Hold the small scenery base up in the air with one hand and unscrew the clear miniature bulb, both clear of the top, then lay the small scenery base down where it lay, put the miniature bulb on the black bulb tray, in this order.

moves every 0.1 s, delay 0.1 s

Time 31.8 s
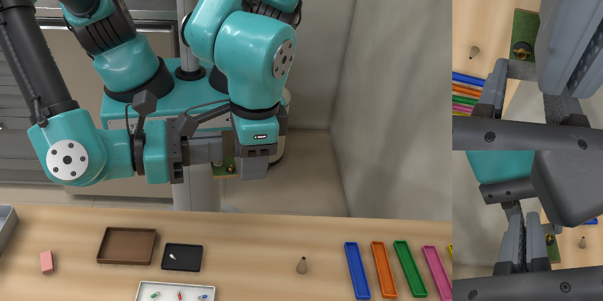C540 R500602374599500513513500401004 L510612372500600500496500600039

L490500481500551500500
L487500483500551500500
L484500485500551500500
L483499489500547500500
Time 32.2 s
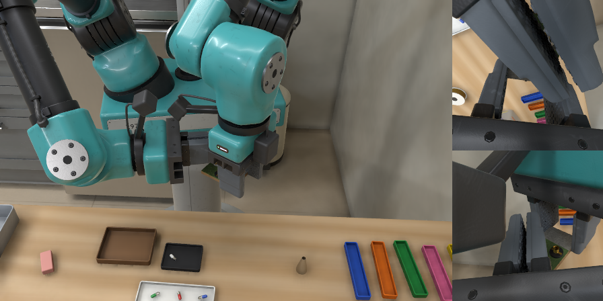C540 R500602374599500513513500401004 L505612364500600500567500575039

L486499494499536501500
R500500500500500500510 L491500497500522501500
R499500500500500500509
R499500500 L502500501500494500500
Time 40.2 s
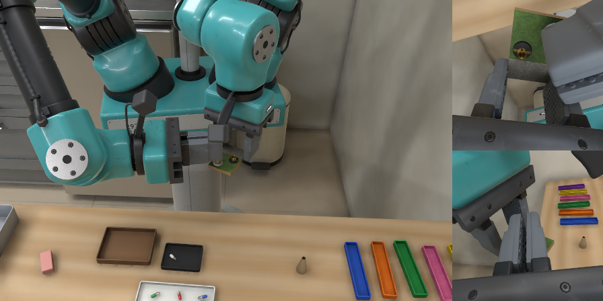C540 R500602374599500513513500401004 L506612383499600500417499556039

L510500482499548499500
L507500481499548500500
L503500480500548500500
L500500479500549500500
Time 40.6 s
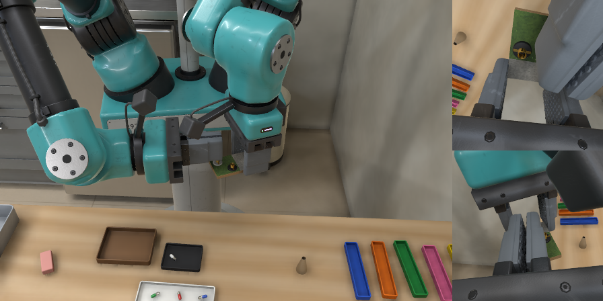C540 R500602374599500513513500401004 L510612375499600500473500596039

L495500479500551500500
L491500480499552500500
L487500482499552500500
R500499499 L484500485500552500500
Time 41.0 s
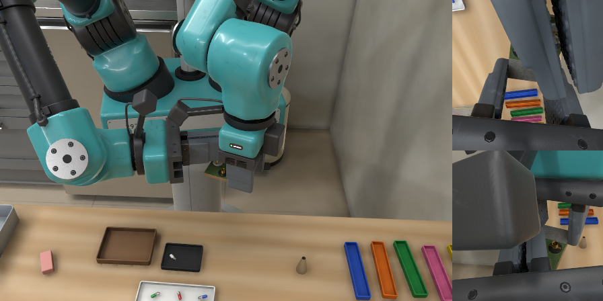C540 R500602374599500513513500401004 L507612366500600500547500588039

L482500488500550500500
R500498499 L485500493500539500500
L490501496500526500500
L495501499500513500500
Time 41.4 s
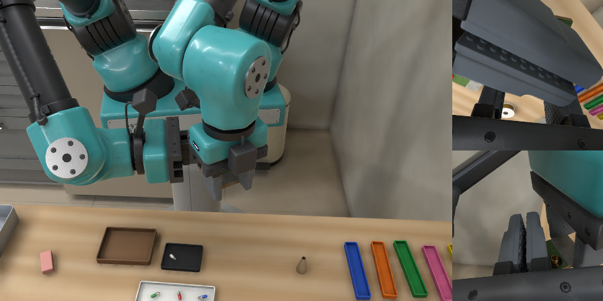C540 R500602374599500513513500401004 L501612361500600500591500542039

L498500500
hold
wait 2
R500499501
R500497501
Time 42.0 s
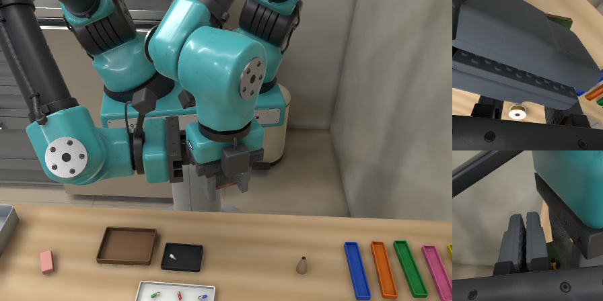C540 R500602373599500513513500401004 L500612361500600500593500536039

R500497500
R500498500
R500499500
hold
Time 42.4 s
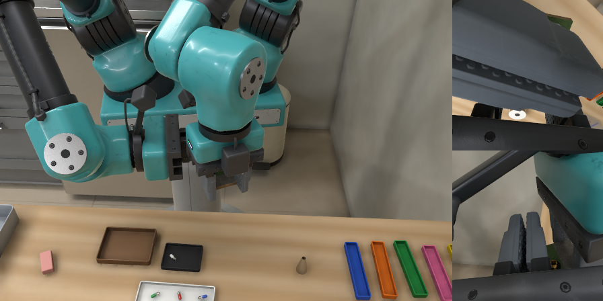C540 R500600374599500513513500401004 L500612361500600500593500536039

hold
R492500499
R483502497500500501500 L501501500500499500500
R475506495500501508500 L504506503500493500500
R471511494500502516500 L508512506500486500500
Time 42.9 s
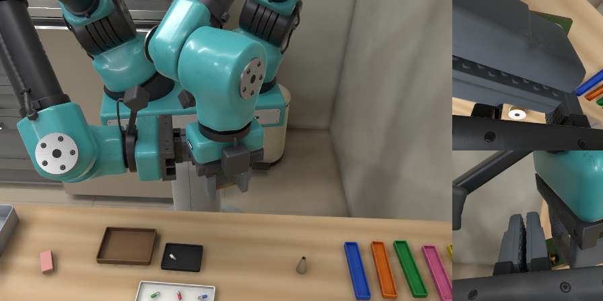C540 R496601373599501513513500401004 L500612361500600500593500536039

R472516491499504523500 L512520509500476500500
R476521488499504528500 L515529511500468500500
R481524485498505531500 L516534512500464500500
R486526482498505532500 L515536511500463500500
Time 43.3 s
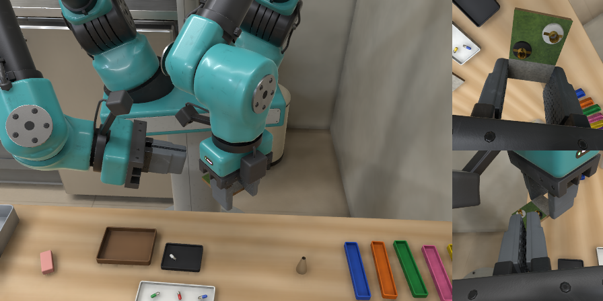C540 R484608369594532509508503400004 L505621365500600500575500566039

R493527480499505532500 L513538509500461500500
R497526478498505531500 L509538507500464500500
R500521480498504527500 L506535505499475500500
R502516483498504522500 L504531503499487500500
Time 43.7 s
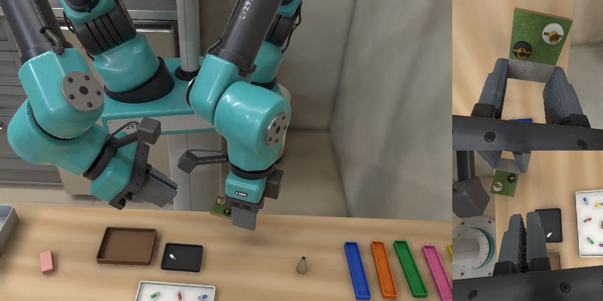C540 R480619361571571502500503400004 L510637369500600500529500596039

R503511488498503516500 L502523502500495500500
R503507492499502510500 L501515501
R501504497500501505500 L500507500
L500502500
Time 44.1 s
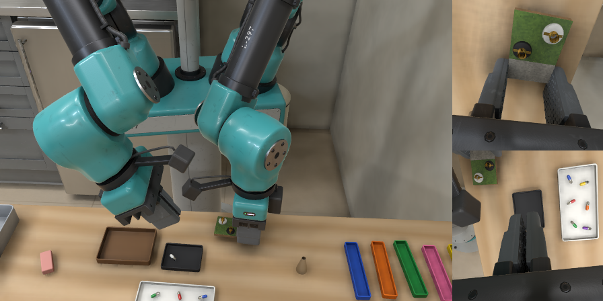C540 R480624355551586498496500400004 L511648370500600500517500599039

R501500500 L500500500
hold
hold
hold
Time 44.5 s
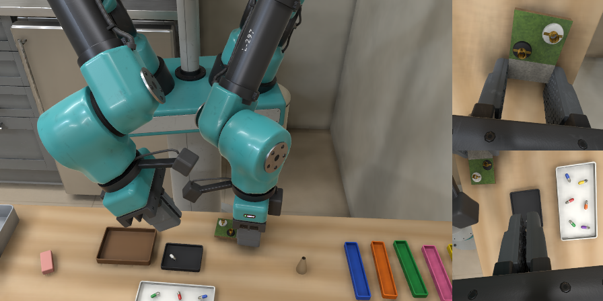C540 R480625355550587498496500400004 L511649370500600500517500599039

L500501500
L500502500
L500504500
L500504500
L500504500
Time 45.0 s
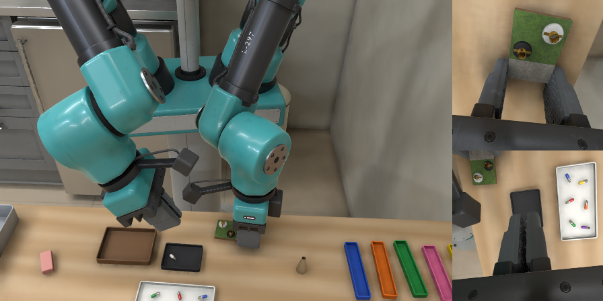C540 R480625355550587498496500400004 L511649370500600500517500599039

L500500500
hold
hold
hold
hold
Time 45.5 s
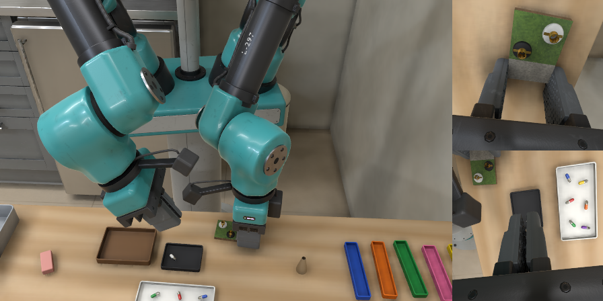C540 R480625355550587498496500400004 L511650370500600500517500599039

hold
L500500500500500500517
hold
hold
hold
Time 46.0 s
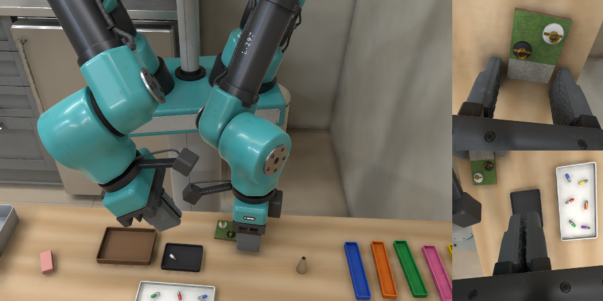C540 R480625355550587498496500400004 L511650370500600500517500599056

hold
hold
R505503501 L501490500
R510507501 L502478500
R516513502 L507465501
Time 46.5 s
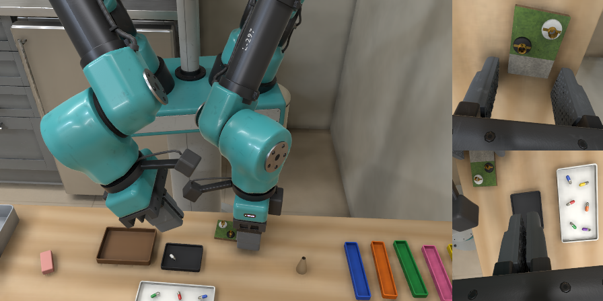C540 R482626355550587498496500400004 L512647370500600500517500599056

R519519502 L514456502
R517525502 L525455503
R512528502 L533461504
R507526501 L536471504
